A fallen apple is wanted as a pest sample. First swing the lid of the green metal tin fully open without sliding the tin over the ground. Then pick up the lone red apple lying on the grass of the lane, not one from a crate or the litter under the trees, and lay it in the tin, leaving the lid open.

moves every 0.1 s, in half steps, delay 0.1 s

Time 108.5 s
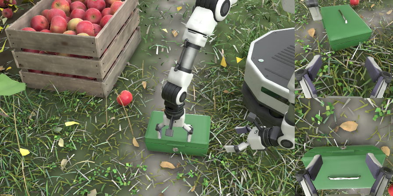C538 R510732483500600502402500522096e545617519 L563735480427550547554500584096e606629452

hold
R502498502
hold
hold
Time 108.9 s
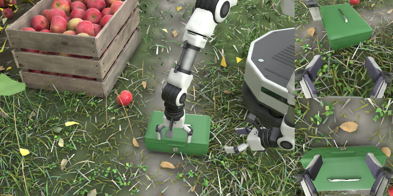C538 R510732483500600502402500522096e544618519 L562735480427550547554500584096e606630452

R502528500500500498494 L476524502500498500460
R504556502500500498490 L452548506500498500460
R506568506 L446554510500500500460
R504556508 L452542510500500500460
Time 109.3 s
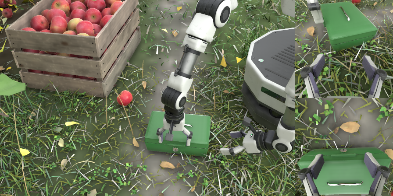C538 R510740483501600502402501522086e546629522 L556742481427550547554500584062e608638455

R502538508 L460528508500498500460
R502522506498500502474 L470516508498498500460
R502510504 L482506506
R502504504500500500500 L492502502
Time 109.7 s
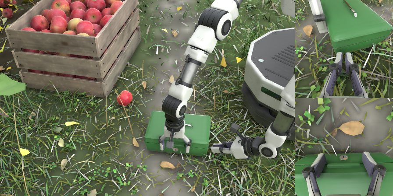C538 R511747484501600502402500521069e548636524 L549747483427550546553500585000e610644459

L498500500
hold
hold
R508502502 L490498502
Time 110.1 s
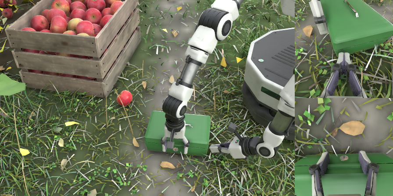C538 R511747484501600502402500521069e548637524 L548747483427550546553500585000e610645459

R514498500498500498500 L480498504
R516468500488500494500 L484498504
R518436502478502488500 L486496504500500502500
R518440504484502488500
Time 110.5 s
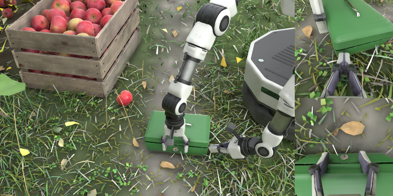C538 R511741484503600493402504521069e543625522 L547748483427550546553500585000e610645459

hold
hold
hold
R508480506502502504500 L496496500
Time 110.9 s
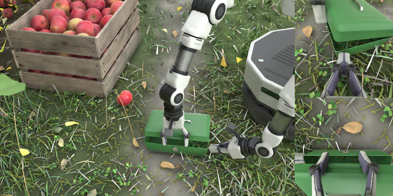C538 R511738484505599491402507520069e542620522 L547748483427550546553500585000e610645459

R502460512506502512500 L510494498500500502529
R500438520508502512500 L528478492
R502426526508502506507 L552462490500500500540
R506424532508500502500 L566444487500500500540
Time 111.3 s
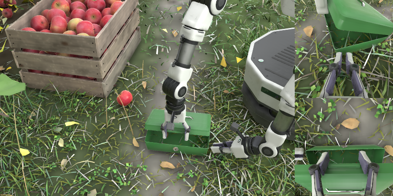C538 R512728488500600494402501522069e541606520 L553744482426550546553500585033e608640456

R508428540508500500515 L574434485500500500540
R510434546 L566436487500502500540
R514442554506498498500 L558446489500502500536
R515452560508498498500 L552452490
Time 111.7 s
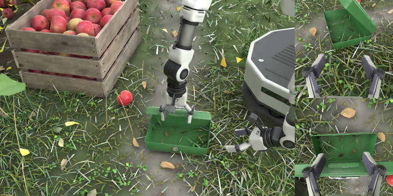C538 R513716496500600497402500522084e540593521 L565733479426550545553501585094e606628451

R515458566510500498500 L550454490
R515466570508500498500 L548454488
R517470572508500498500 L546458490
R517476572508500498500 L530472494
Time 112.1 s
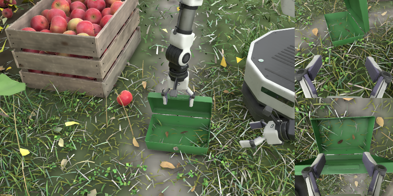C538 R517707511501600503402500521084e538579527 L576723477427550545553501585096e606618444

R517480572506500496500 L514488498
R515482568504500496500
R513484558504500496500
R510488544
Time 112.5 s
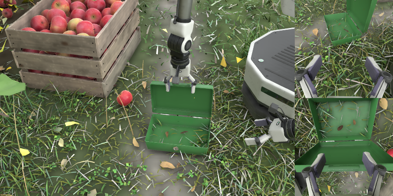C538 R519704524503600505402502521084e534574533 L578722476427550546553501585096e607617443

R506492528504500498500
R504494514
hold
hold
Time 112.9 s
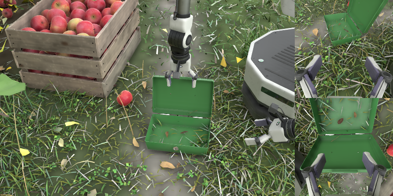C538 R521703529504600507402503521084e532572538 L578722476427550546553500585096e607617443

hold
R468496508494508500512
R432494513488516498500
R402494521480522498500
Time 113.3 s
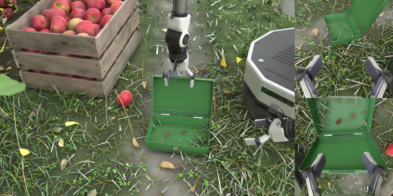C538 R516702529505600505403504525088e531572540 L578722476427550546553500585096e607617443

R386496527476526500500
R380498535472530502500 L500498500
R380500543470532504500
R385506555468534508500
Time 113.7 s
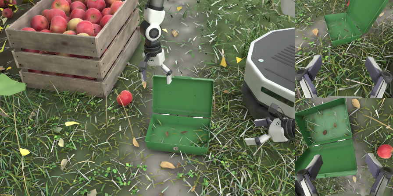C538 R493702535505599486410511542096e521577559 L578721476427550546553500585096e607617443

R393516565466536510500
R411528577468536512500
R429538587472534516500
R457550590480530518500
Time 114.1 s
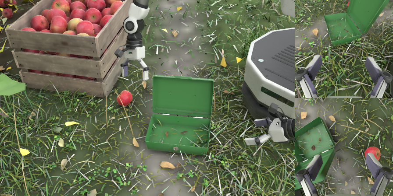C538 R473707549494593463422518559096e515587580 L578721476427550546553500585096e607617443

R479558588486528518500
R493564580492526516500
R499566572496524516500
R499566558500522518500
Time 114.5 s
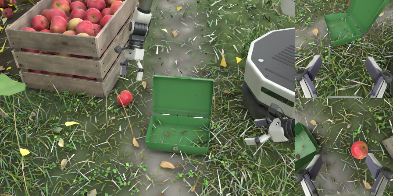C538 R468719567476587457432516572096e514598592 L578721476427550546553500585096e607617443

R496562546502522520500
R492552530504518520500
R490538516506514516500
R494520506504508510500
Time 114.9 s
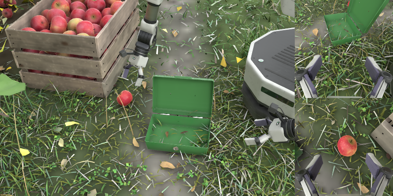C538 R466732576458583464442506581096e515612591 L578721476427550546553500585096e607617443

hold
hold
hold
hold
hold
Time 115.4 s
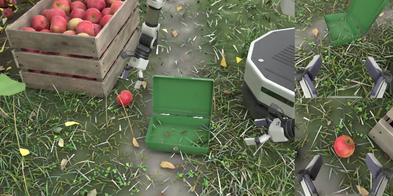C538 R466733576456583465443505582096e515614590 L578721476427550546553500585096e607617443

R502496496
hold
hold
R502498498
hold
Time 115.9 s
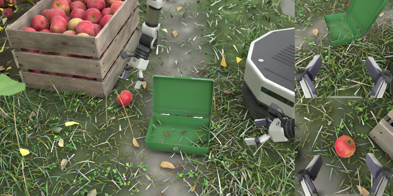C538 R466733575456583465443505582096e515613590 L578721476427550546553500585096e607617443

hold
R498508494500512498500
R492520488500524496500
R484538482502530498500
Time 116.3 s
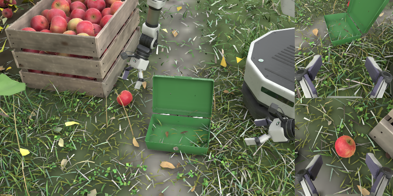C538 R466735574455583467447506585096e515615586 L578721476427550546553500585096e607617443

R476550482504532502500
R472560482504528506500
R470562486504522510500
R476550490504512512500
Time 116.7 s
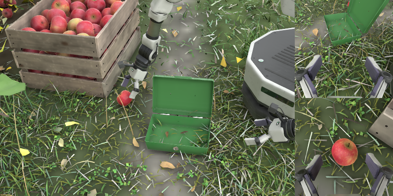C538 R461746571449583478466504594096e520630576 L578721476427550546553500585096e607617443

R484532492502506510500
R492514496
hold
hold
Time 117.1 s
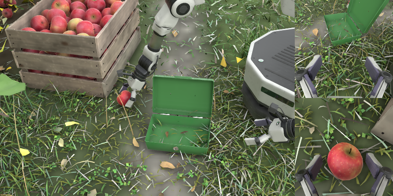C538 R458752569444581481469501595096e523637574 L578721476427550546553500585096e607617443

R500496500500500502467
hold
hold
R500496500
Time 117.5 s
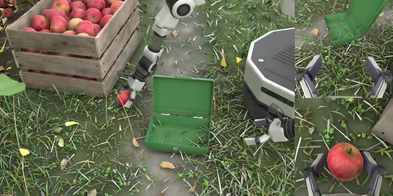C538 R458752569444580481469501595073e523638574 L578721476427550546553500585096e607617443

R500494500
R500480504502498498500
R502462506504496496500
R504440500506494494500
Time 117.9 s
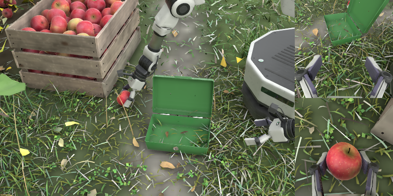C538 R458751570444581481469501595068e522636574 L578722476427550546553500585096e607617443

R508426490504492492500
R510422478504490490500
R512432472502490492500
R508458480502492494500
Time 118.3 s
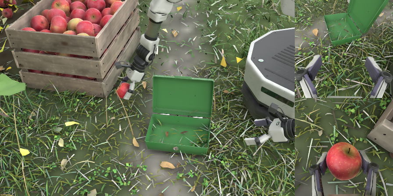C538 R459738568449584481464499593068e517620576 L578721476427550546553500585096e607617443

R504482492
hold
hold
hold
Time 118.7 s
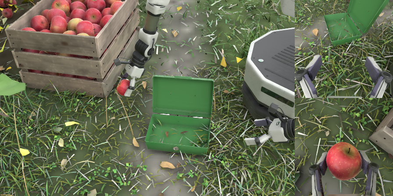C538 R460733566452585480461499592068e516614576 L578721476427550546553500585096e607617443

hold
hold
R500496502
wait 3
R508468476500496498500
R518440452500492494500
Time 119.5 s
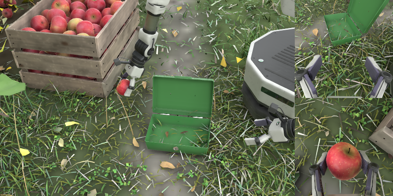C538 R460733566452585480461499592068e516614577 L578721476427550546553500585096e607617443

R529418428500486490500
R537418418500482488500
R547424406500480488500
R559434403500480488500
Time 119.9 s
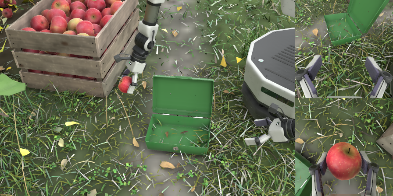C538 R465718551460588476452502587068e515595572 L578721476427550546553500585096e607617443

R573454403502480490500
R585472405502480490500
R595494411502480490500
R603510421504478490500
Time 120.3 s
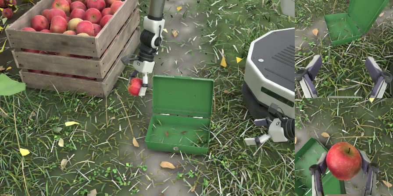C538 R477711534468591473442504581068e518587562 L578721476427550546553500585096e607617443

R605526431504480490500
R605538435504480492500
R603552441506480492500
R596564449508480494500
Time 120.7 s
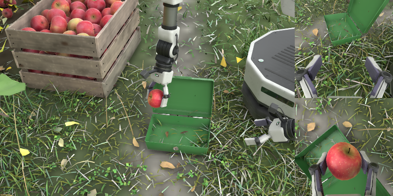C538 R500718517479594473430505571068e526591540 L578721476427550546553500585096e607617443

R582582457508482496500
R560596465506484498500
R532604474504488500500
R508600484502496502500
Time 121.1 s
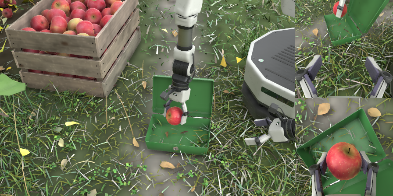C538 R514733509484596476423503564068e532603530 L578721476427550546553500585096e607617443

R500578492
R498552496500500504500
R498524500
hold
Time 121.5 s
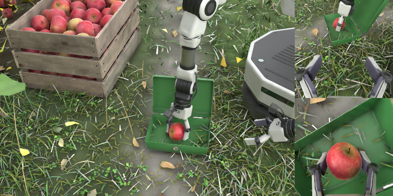C538 R515750507484596477421502562068e536621529 L578721476427550546553500585096e607617443

hold
hold
hold
R502498500500500500517
hold
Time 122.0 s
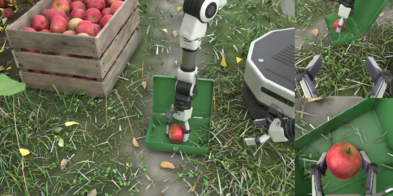C538 R515751507483596477421501562068e536622529 L578721476427550546553500585096e607617443

hold
R500498500
R500496500
R502480502
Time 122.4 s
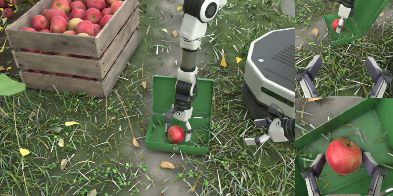C538 R515751507483596477421501562086e536622529 L578721476427550546553500585096e607617443

R504458504
R506432506500500498500
R506414506500500498507
R508406508500500498500
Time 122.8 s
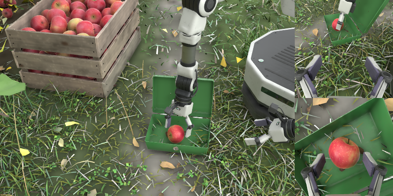C538 R515744508483596477421501562086e535614529 L578722476427550546553500585096e607617443

R508406508500500498510
R508408508
R508420506500498498500
R506450504
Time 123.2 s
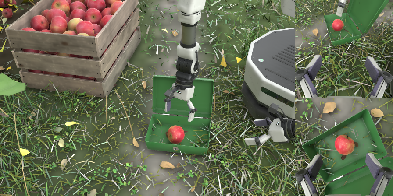C538 R516725509484596476422502562096e533594529 L578721476427550546553500585096e607617443

R504480502
hold
hold
R500498500
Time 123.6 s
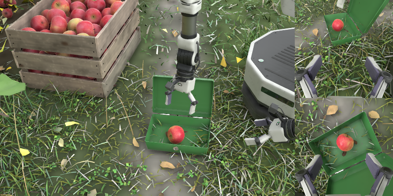C538 R517718510485596476421503561096e534588530 L578721476427550546553500585096e607617443

hold
hold
hold
hold
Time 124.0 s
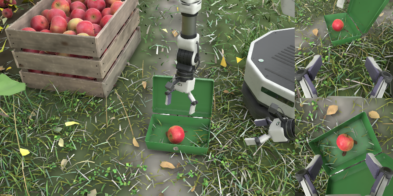C538 R517718510485596476421503561096e534588530 L578721476427550546553500585096e607617443

hold
hold
hold
hold
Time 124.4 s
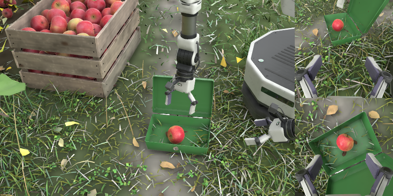C538 R517718510485596476421503561096e534588530 L578721476427550546553500585096e607617443

done
